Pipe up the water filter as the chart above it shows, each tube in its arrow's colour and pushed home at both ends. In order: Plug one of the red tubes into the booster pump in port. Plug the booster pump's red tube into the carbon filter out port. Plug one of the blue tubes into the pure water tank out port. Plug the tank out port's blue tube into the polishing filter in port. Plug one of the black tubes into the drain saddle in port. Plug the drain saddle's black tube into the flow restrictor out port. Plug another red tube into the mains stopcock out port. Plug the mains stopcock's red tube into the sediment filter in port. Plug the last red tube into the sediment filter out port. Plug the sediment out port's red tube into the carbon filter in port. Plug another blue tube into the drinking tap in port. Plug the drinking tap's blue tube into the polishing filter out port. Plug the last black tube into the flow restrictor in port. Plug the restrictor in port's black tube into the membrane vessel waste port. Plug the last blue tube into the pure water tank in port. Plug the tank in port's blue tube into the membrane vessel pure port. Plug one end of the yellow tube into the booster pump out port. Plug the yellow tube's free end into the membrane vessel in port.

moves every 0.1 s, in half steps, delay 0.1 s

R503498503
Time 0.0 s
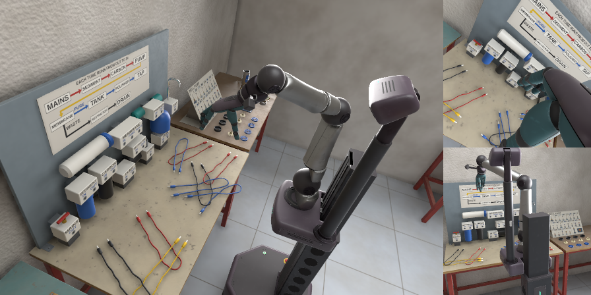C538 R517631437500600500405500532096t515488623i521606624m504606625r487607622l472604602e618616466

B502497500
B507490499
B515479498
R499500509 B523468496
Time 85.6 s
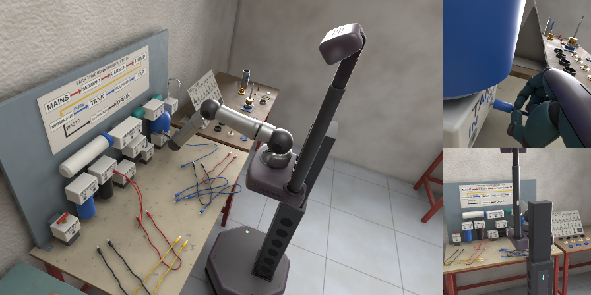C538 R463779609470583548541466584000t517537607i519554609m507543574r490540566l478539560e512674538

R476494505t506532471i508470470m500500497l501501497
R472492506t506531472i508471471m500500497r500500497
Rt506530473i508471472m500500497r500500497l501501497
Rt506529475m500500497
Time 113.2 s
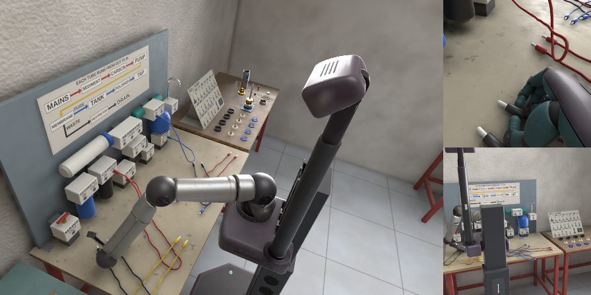C538 R421792428456587524548500588006t518528606i519554608m506544574r490540566l479539559e477676408

R503500501t504531481i506476477m500500497l501500497
R503500501500498500500t503526485i505478480m500500497r500500497l501501497
Rt503523485m500500497r500500497l501501497
Rt504525483i507475477m500500497r500500497
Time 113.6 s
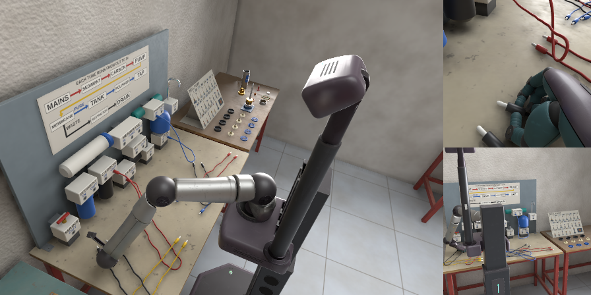C538 R421792428456587523547500588001t518534605i519555608m506544571r490540563l479539556e477676408

Rt504527480i507472473m500500497r500500497l500500498
Rm500500497r500500497l500500498
R503500503m500500497l500500498
R503494503498504501500m500500497r500501497l500501498
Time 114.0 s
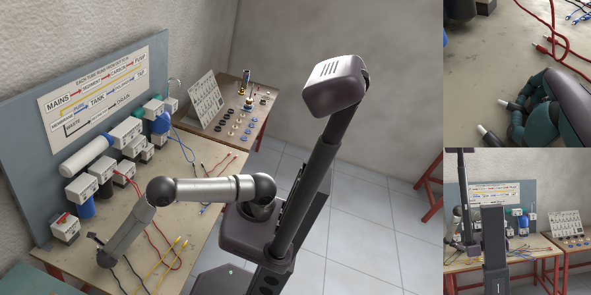C538 R420792428456587523547500588000t518536605i519557608m506544567r491540559l479540553e477676408

R502484504498506501500e500494496
R501468502t504524482m500501497l500501499
R503448503t504521485i507472476r499501499l500501499
R518422510500502500500t503517488i506474480m500500497r499501498l500501498
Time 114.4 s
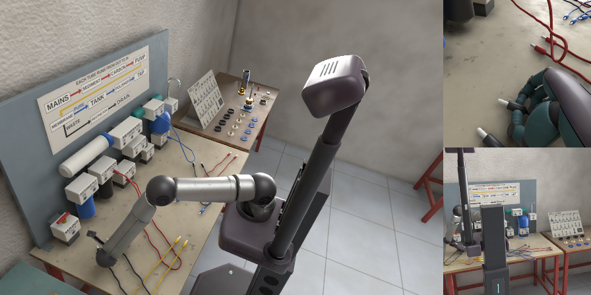C538 R421790428456587524549501587000t518536605i519558608m506545564r491541557l478541552e478673408

R538404522t502513492i505477484m500501497
R565388537t501509494i504481487r500501498l500501498
R588380550500500496500t501507495i504483489m500501499l500501499
R608378561499500494500
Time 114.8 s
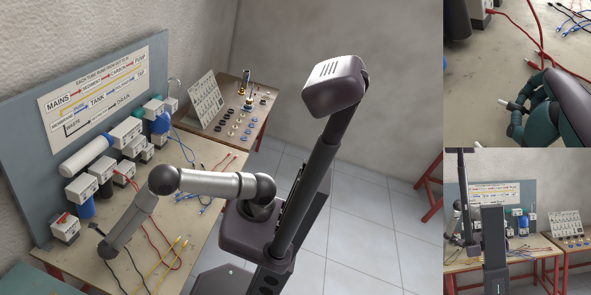C538 R426776431456587524549501587001t518535605i519557608m506546560r490542555l478542550e481655410

R618380568500500491500t502512493i505480486m500500502r500501501l500500501e562354536
R626384571500500489500t502516490i505478483e571360536
R629386572500500489500t502519488i506476480e580368536
R629390573501500487500t503522485i507474477l501499501e589376541
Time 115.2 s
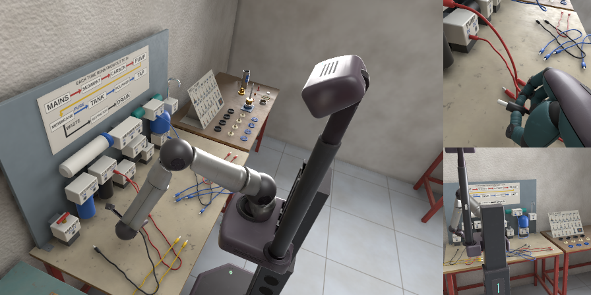C538 R443758441460589524549499587001t518535605i519557608m506546562r490543555l478543550e491633416

R631392573501500487500t503525483i507472474
R632394574500500485500t504526482i508471473
R632394574499500483500
R631398577498498477500
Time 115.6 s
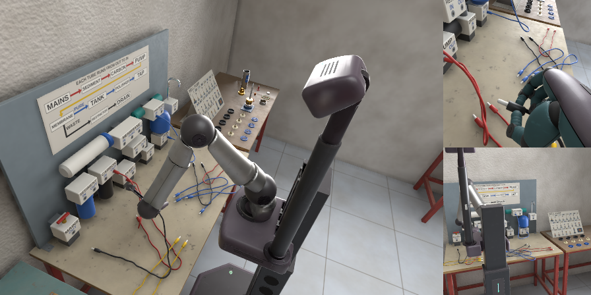C538 R463742452466591523548496588001t518536605i519557608m506546562r490543556l478542551e507615423

R629406582498498472500
R623424598496498467500
R618446616494498468500
R613464634492496473500
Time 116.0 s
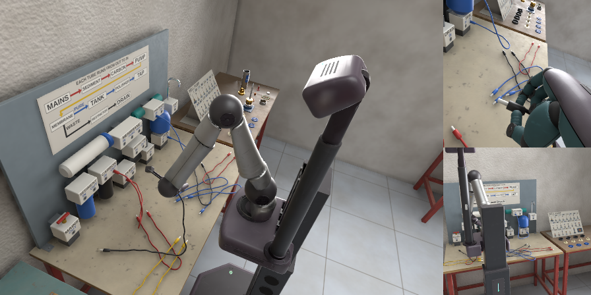C538 R482728464479595521546490588001t518536605i518557608m506546562r490543556l478542551e525604431

R610478643492496482500
R608482649491496491500t504523484i508471474
R608486649490496498500
R609486650488496503500t504525482i508471472
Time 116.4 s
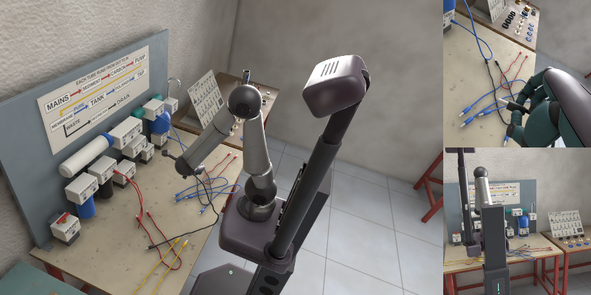C538 R499725486488598516543490590001t518536605i518557608m506546562r490543556l478542551e536600436

R608486649486496508500
R601488641481496517500
R591492630478496525500
R566500617476496530500
